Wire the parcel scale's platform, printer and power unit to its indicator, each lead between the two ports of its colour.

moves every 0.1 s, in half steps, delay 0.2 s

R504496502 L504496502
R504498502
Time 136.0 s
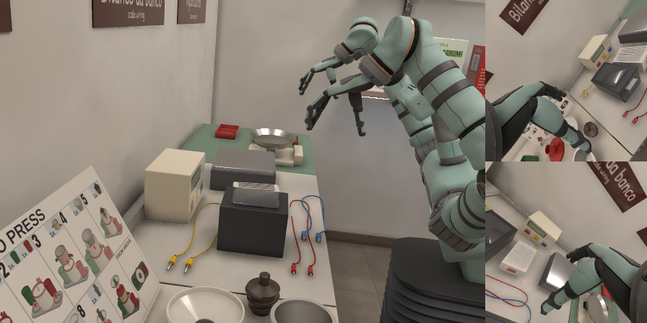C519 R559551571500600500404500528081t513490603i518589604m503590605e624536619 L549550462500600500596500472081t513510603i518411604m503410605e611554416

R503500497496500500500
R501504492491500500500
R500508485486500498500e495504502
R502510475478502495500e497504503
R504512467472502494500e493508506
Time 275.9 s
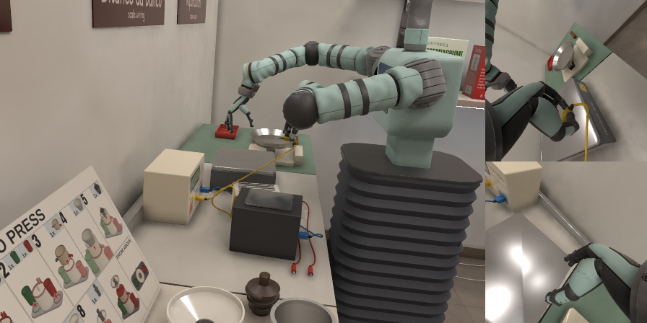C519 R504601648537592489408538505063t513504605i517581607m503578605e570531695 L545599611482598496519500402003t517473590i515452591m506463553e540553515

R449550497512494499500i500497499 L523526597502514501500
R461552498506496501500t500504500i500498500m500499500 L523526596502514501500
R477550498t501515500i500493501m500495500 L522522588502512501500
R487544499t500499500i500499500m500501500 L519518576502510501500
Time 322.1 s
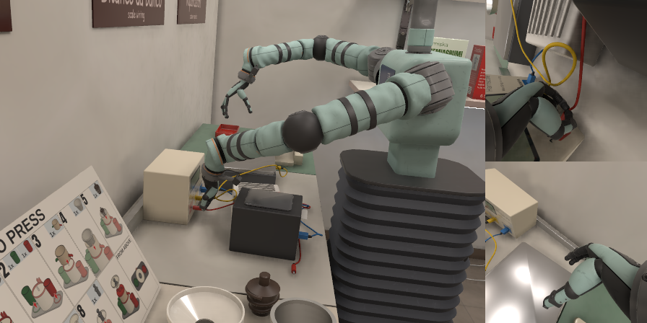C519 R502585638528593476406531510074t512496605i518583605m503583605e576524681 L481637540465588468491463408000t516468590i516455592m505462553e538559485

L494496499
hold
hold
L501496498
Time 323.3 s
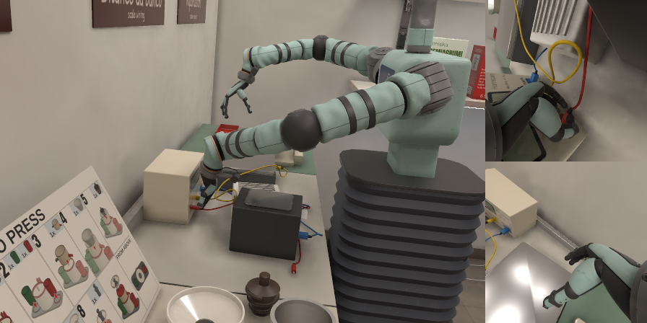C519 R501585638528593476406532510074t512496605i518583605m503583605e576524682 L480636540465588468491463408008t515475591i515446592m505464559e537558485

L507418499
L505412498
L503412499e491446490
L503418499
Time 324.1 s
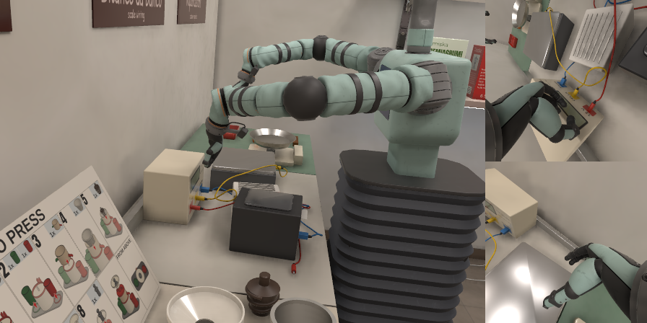C519 R501585638528593476406532510074t512496605i518583605m503583605e576525682 L482603540464588468491463408011t515477591i514444591m505464562e535538476

hold
hold
hold
hold
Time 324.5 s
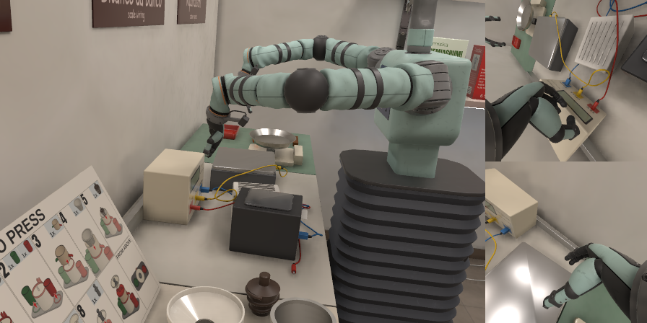C519 R502585638528593476406531510074t512496605i518583605m503583605e576525682 L482597540465588468491463408011t515477591i514444591m505464562e535535475

B499500501
B491499507
B477497518
B463495529
B453493536
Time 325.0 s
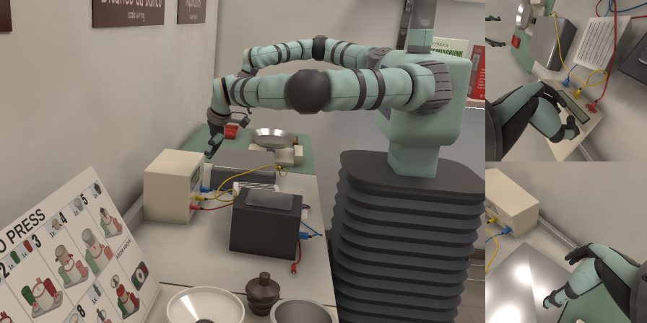C519 R502586636529593477406532508074t512496605i518583605m503583605e577524681 L484598538466588468492463407011t515477591i514444591m505464562e538535475

B449493539
B453493537
B462495530
B476497518
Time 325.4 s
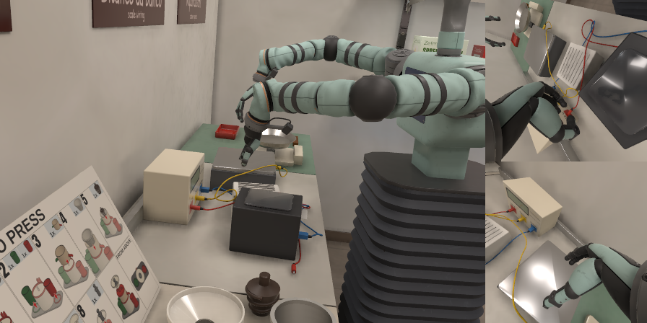C519 R518584622531593480405531498074t512496605i518583605m503583605e584524677 L511596523468588464503463407011t515477591i514444591m505464562e567535466

B492499507
hold
hold
L502496496
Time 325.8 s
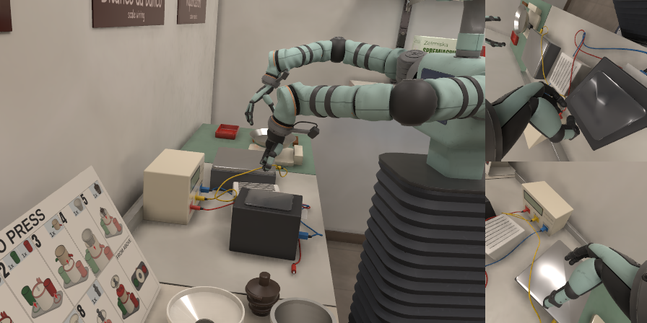C519 R523584618532593482405531493074t512496605i518583605m503583605e587525674 L520596519471588463507463407011t515477591i514444591m505464562e583535464

hold
hold
hold
hold
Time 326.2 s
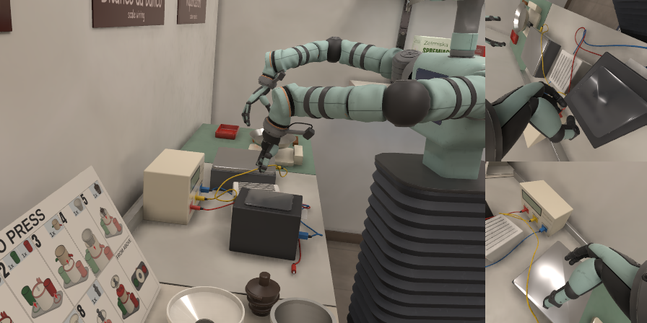C519 R522585618532593482405531494074t512496605i518583605m503583605e587524674 L519597518471588463507463407011t515477591i514444591m505464562e583535464

hold
hold
R521508477501500503500 L514490484504492502500
R542518455502500505500 L525482469505484502500
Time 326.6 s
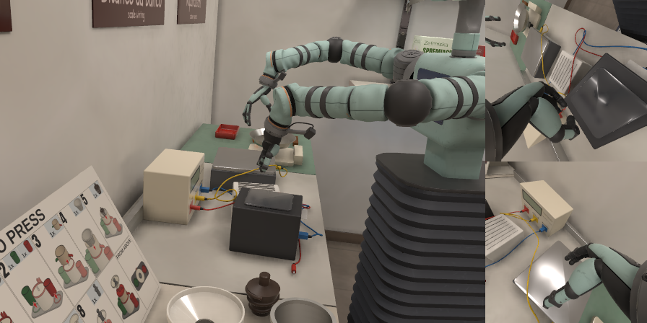C519 R522585618532593482405532493074t512496605i518583605m503583605e587525674 L519597518471588463507463407011t515477591i514444591m505464562e583535464

R555524441504500506500 L531478459508478501500
R559530432506500507500 L532478453508474501500
R558536429506500507500 L531480450508474501500
R558536429504500506500 L530478452508474501500
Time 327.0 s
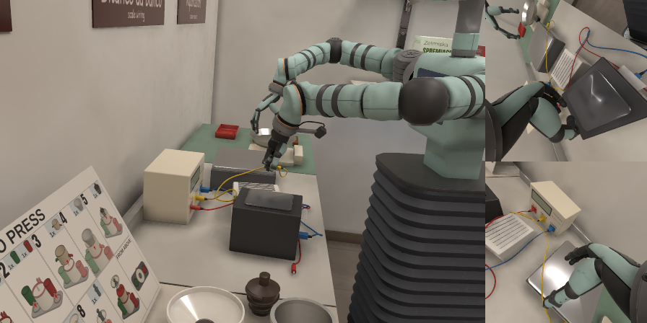C519 R530590608529594484404528494074t512496605i518583605m503583605e587525674 L524593512475589463520468408011t515477591i514444591m505464562e588533457

R559536430504500506500 L532478453508474501500
R561534431504500506500 L534476452511472500500
R561534431504502506500 L533476451511472500500
R559536430506500507500 L532480453508474501500
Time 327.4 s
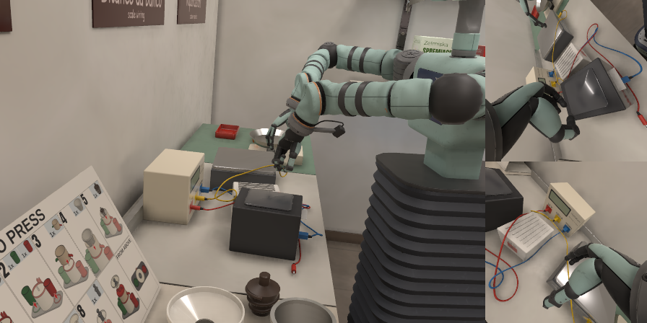C519 R543599592524596488403523495074t512496605i518583605m503583605e581530668 L531589501481592465539474412011t515477591i514444591m505464562e597529447

R553544434506500507500 L530486456508474501500
R545556439504500506500 L527492459508472501500
R529570449 L523502468510472502500
R514580458 L520512474510474502500
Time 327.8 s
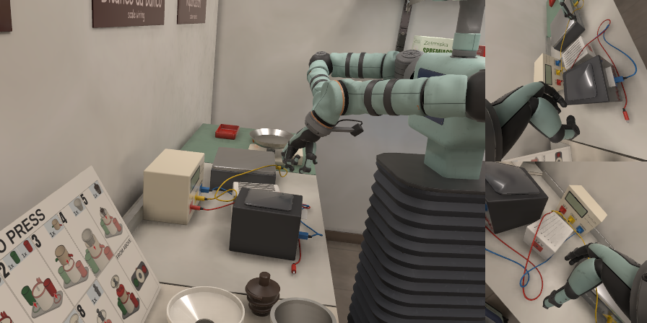C519 R555609577518598492402518497074t512496605i518583605m503583605e573538655 L538586490487594468557481420011t515477591i514444591m505464562e608525439

R503582464 L515522480508474501500
R497576462e500556450 L511528485508472501500
R498548451e497536442 L509538491508472501500
R500518441 L507548494508474501500
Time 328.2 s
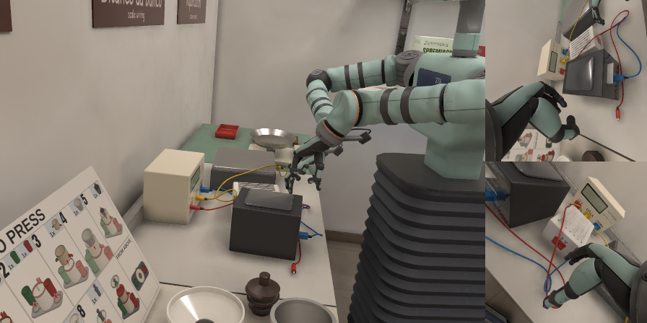C519 R557627567518598492402518496074t512496605i518583605m503583605e571552643 L541590485492596473573487433011t515477591i514444591m505464562e615525435

R501502444 L503554497510474502500
R501498452 L502556501510474502500
R502496457 L501556503507472503500
R501496459 L501558503507472503500
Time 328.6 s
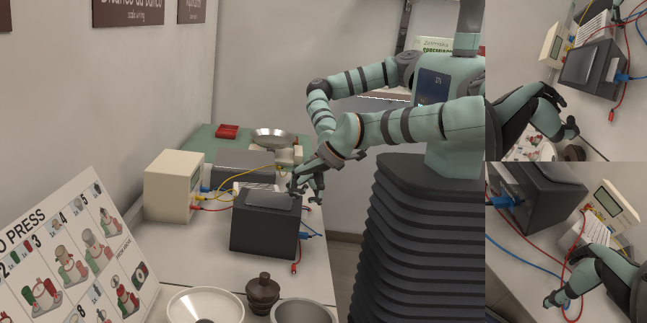C519 R557632554518598492402518496074t512496605i518583605m503583605e570558631 L542602483496598479586492449011t515477591i514444591m505464562e615530434

R501496459 L502556501510474502500
R501494459 L502554501510474502500
R503486464 L502546501507472503500
R503476473 L502540501507474503500e497536507
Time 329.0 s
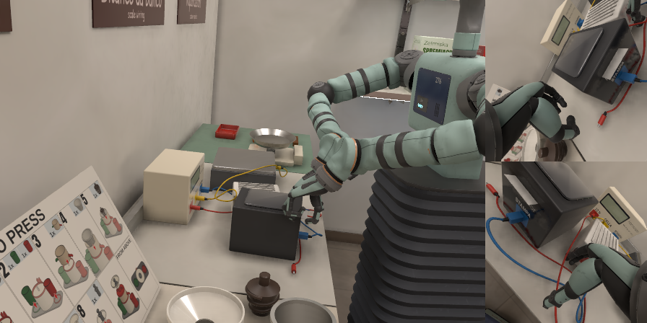C519 R557632546518598492402518496074t512496605i518583605m503583605e570560621 L542614483498599484594496466011t515477591i514444591m505464562e614540435

R505466489e491478490 L503538503507478503500e496532509
R505456504 L503540503505482502500
R505444513 L502544501504490502500
R504436515 L502546501
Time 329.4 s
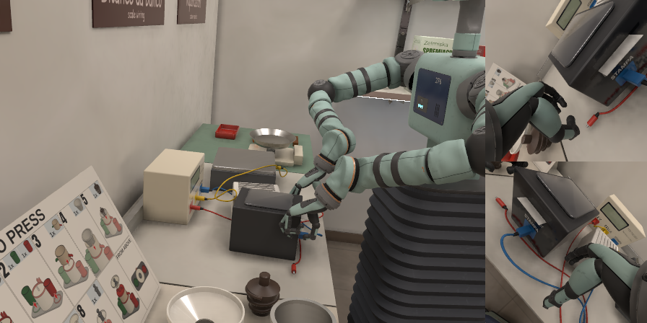C519 R557627539518598492402518496074t512496605i518583605m503583605e569558616 L542624483499600490599500484011t515477591i514444591m505464562e614549437

R500430520 L501538503
R496428524 L501528503
R492434527 L502514501
R491442526 L503504503
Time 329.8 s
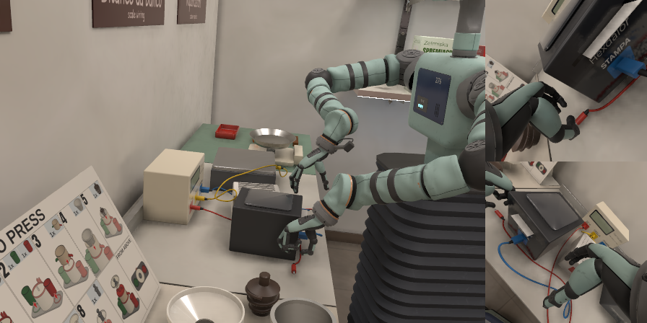C519 R557612543517598492402517496074t512496605i518583605m503583605e567549620 L542636483499600492599500489011t515477591i514444591m505464562e614556439

R492454523
R495464517 L502496501
R498478510
hold
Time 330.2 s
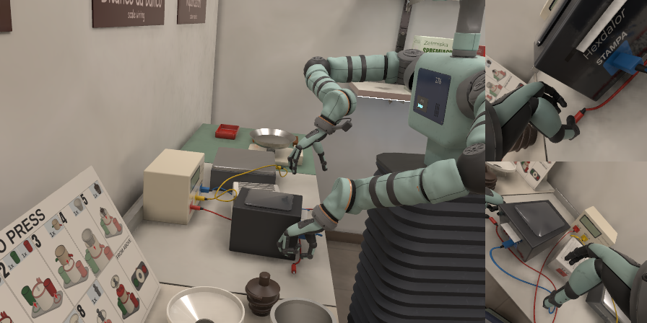C519 R555601548518598492402517496074t512496605i518583605m503583605e565540626 L542637484499600492599500489011t515477591i514444591m505464562e614558440

hold
hold
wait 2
R502498505 L502496505
hold
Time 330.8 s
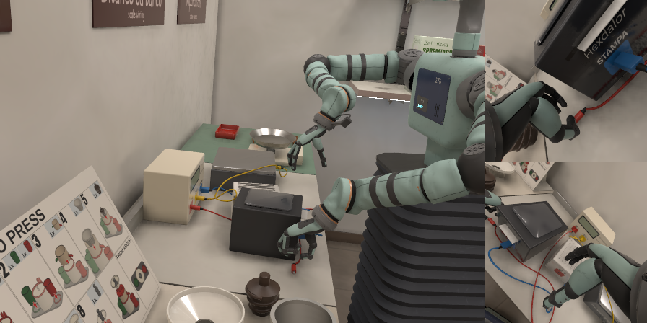C519 R554599549518598492402518496074t512496605i518583605m503583605e565539627 L542637483499600492599500489011t515477591i514444591m505464562e614558440

R503498503
hold
hold
L502510510498496499500
L503524517498494499500
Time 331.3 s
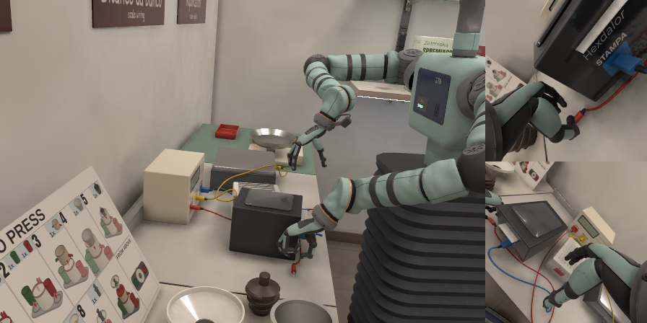C519 R554599549518598492402518496074t512496605i518583605m503583605e565539628 L542637484499600492599500489011t515477591i514444591m505464562e614558440

L503526517
L502526510
L502522505
L504516502
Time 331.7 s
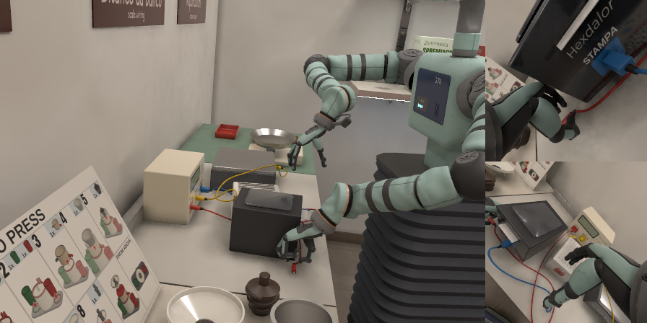C519 R554599549518598492402518496074t512496605i518583605m503583605e565539628 L542643486499600491600500491011t515477591i514444591m505464562e613562442

L504506502
hold
hold
Lt500495500i500505501
hold
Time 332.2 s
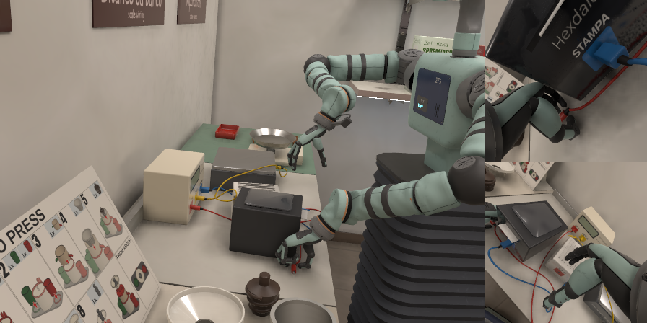C519 R555599549518598492402518496074t512496605i518583605m503583605e565539628 L542646486499600491600500491011t515477591i514444591m505464562e613565444

hold
Li501505500
Li501505500
L502500501t500499500i501505500
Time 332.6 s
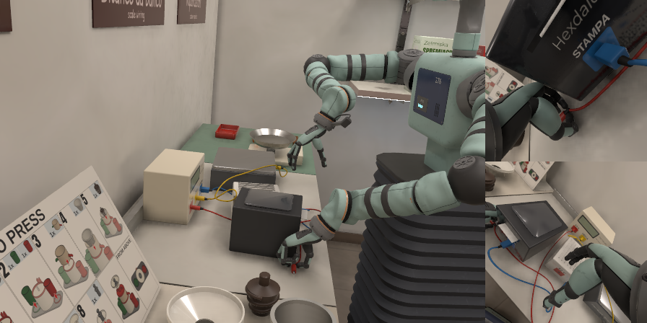C519 R554599549518598492402518496074t512496605i518583605m503583605e565539628 L542646487499600491600500491005t515473591i515448592m505464562e613565444

Lt500498500i500505500
Lt500497500i500504501
Lt500496500i500504500
Lt500499499i500501499
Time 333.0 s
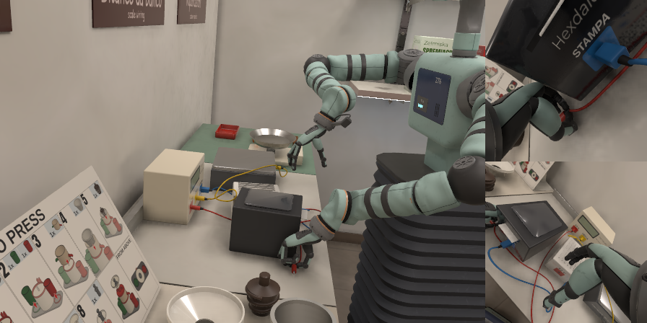C519 R555599549518598492402518496074t512496605i518583605m503583605e565539628 L542646487499600491600500491000t515471591i516454591m505464562e613565444

Lt501494497i501506497m500500498
Lt501491495i502508495m500500497
L502496501i502509496
L504490502m500500497
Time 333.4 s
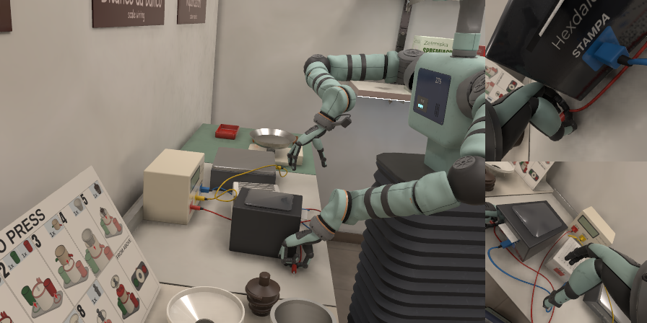C519 R555599549518598492402518496074t512496605i518583605m503583605e565539628 L542646486499600491600500491000t515470590i516455591m505464561e613565444

L501480503m500500497
L501470503t501494497i498505497
L501466503t501496499i497503499m500500497
L501462503e492474492
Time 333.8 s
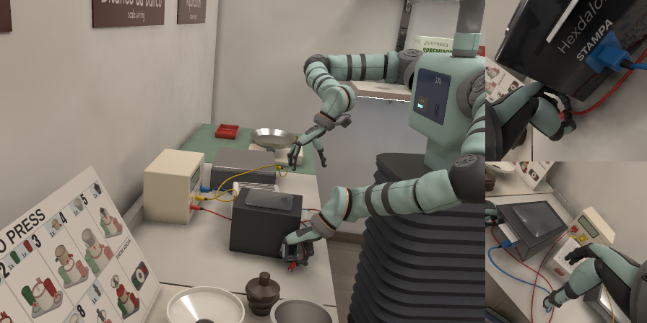C519 R554599549518598492402518496074t512496605i518583605m503583605e565539628 L542644486499600491600500491000t514469590i519456591m505464557e613564443

L502470501i499504498
L502486501m500499499
hold
hold
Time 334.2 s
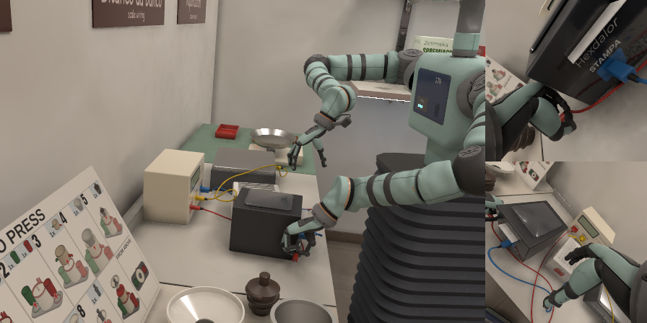C519 R554599549518598492402518496074t512496605i518583605m503583605e565539628 L543638486499600491600500491000t514470591i516455592m505464555e613560441

hold
hold
R480502506502500496500t500504500i500496500m500496500 L528492495500504500500
R455508508502500495500 L558488486500508500500
R441512509503500493500 L573486482500512500500t501494497i501505497
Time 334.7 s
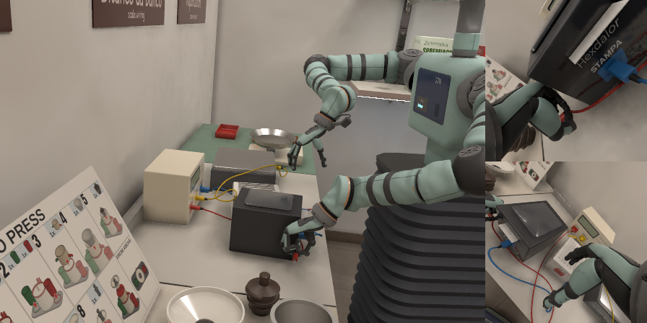C519 R554599549518598492402518496074t512496605i518583605m503583605e565539628 L543637486499600491600500491000t514470591i516455592m505463554e613559441

R433514512504500491500t500503500i500498500 L582484484501514498500i501506497m500500499
R429516512502500490500t500500499i500499500 L581480501501520498500t501493496i501507496
R424516513502498490500t500503500i500498500m500498500 L574474526501524498500t502492496
R424516514504498491500t500499500i500501500m500500501 L555468553501528498500t502491496i502508495
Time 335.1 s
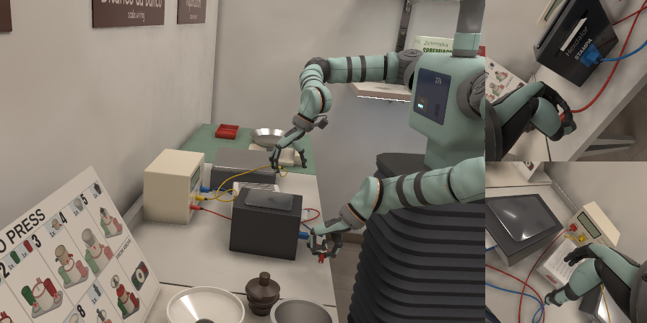C519 R540603551525597495403525497065t513501605i518578605m503579605e566541628 L559634483499600492598500481000t514470591i516456592m505463554e624554434

R426516513504500491500t500499500i500501500 L536464573501530498500t502490495m500499499e484488502
R429514512504500491500m500501500 L524464580501530498500e470496509
R433514512503500493500 L520464583501528498500e463504514
R441510509502500495500 L515466585501530498500e456508520
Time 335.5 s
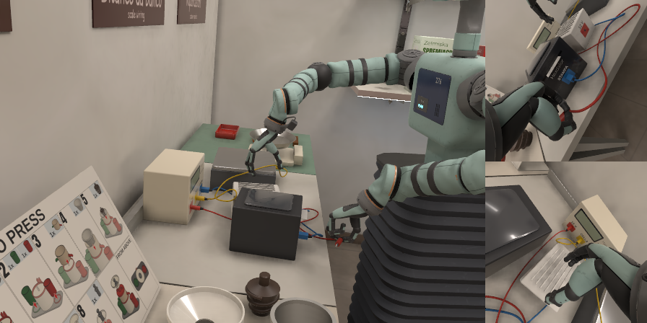C519 R523607554534594498406534497066t513500605i518578606m503579606e566545622 L570628495497600492592499461000t514470591i516456592m505462553e627549432

R453508508502498495500 L510470587501532498500e447510527
R462506507502498496500 L507470588503534499500t502492496e443508530
R471506507502500496500 L502472589503534499500t501495498i501505497e441508535
R485502504 L496472588500532500500i501504498e433504543
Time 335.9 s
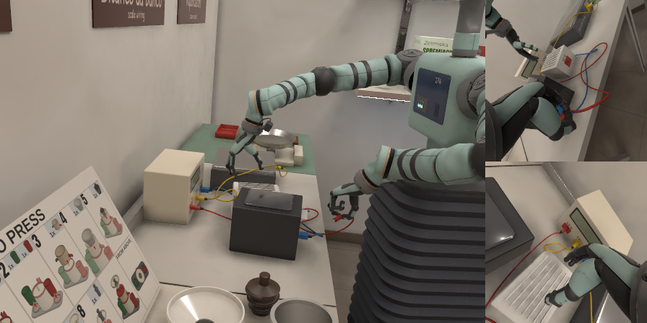C519 R511610556540592501408540497066t513500605i518579606m503579605e567547610 L573621514497600493580499440000t514469590i516456592m505462553e617551436

L491472586500532500500
L483472582503534499500t501495498m500501501
L476472579503536499500
L466474572503536499500i500505497
